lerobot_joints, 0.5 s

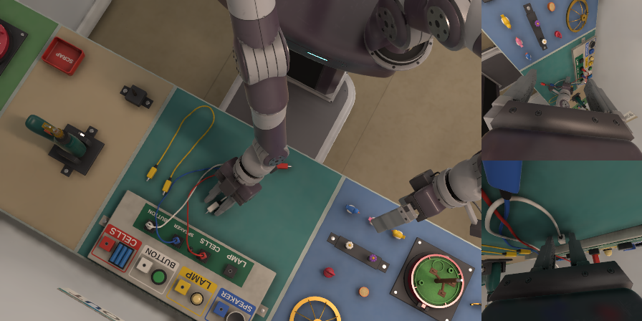R joints -45 62 61 41 85 -40 -24, 464 12 18, 64 -26 -72, 38 93 0, 29. L joints 53 28 15 126 73 37 119, 339 346 259, 45 -36 -82, 73 -38 57, 94. Torso joints 826. Base. Camera 606 147 1385, -19 -10 -98, -48 87 1
{"right_j1.pos": -44.7, "right_j2.pos": 61.7, "right_j3.pos": 60.8, "right_j4.pos": 40.7, "right_j5.pos": 85.0, "right_j6.pos": -39.9, "right_j7.pos": -24.3, "right_grip.pos": 30, "left_j1.pos": 52.9, "left_j2.pos": 27.9, "left_j3.pos": 15.0, "left_j4.pos": 125.6, "left_j5.pos": 72.7, "left_j6.pos": 37.0, "left_j7.pos": 118.8, "left_grip.pos": 100, "t1.pos": 826.2, "forward.pos": 0.0, "left.pos": 0.0, "turn_left.pos": 0.0}

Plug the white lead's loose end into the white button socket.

{"right_j1.pos": -44.7, "right_j2.pos": 62.1, "right_j3.pos": 60.5, "right_j4.pos": 40.6, "right_j5.pos": 85.1, "right_j6.pos": -39.9, "right_j7.pos": -24.4, "right_grip.pos": 0, "left_j1.pos": 52.8, "left_j2.pos": 27.9, "left_j3.pos": 14.8, "left_j4.pos": 125.5, "left_j5.pos": 72.5, "left_j6.pos": 37.1, "left_j7.pos": 119.2, "left_grip.pos": 100, "t1.pos": 825.9, "forward.pos": 0.1, "left.pos": 0.0, "turn_left.pos": 0.0}
